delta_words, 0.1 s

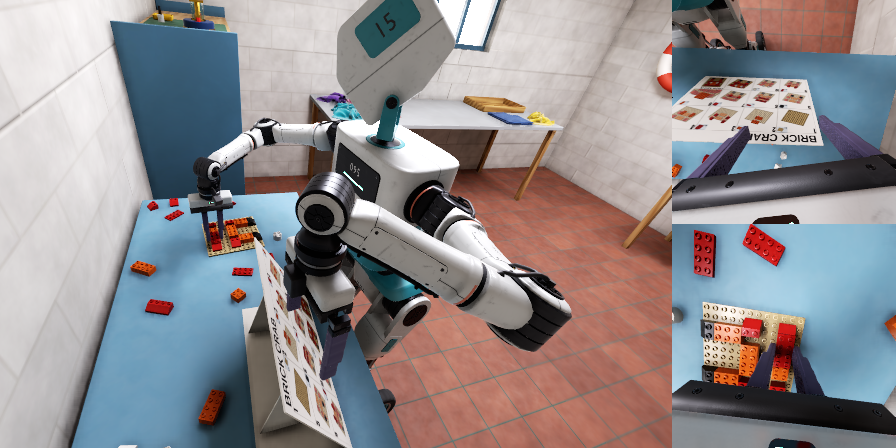R -338 734 889, -1 100 0, -90 -1 -43, 31. L 12 463 327, 0 100 0, 47 0 -88, 128. Base. Camera 1533, 7 58 81, 99 -12 0

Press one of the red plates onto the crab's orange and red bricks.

R down 3 tipaway 0 close 5 L left 2 tipaway 0 B500500500
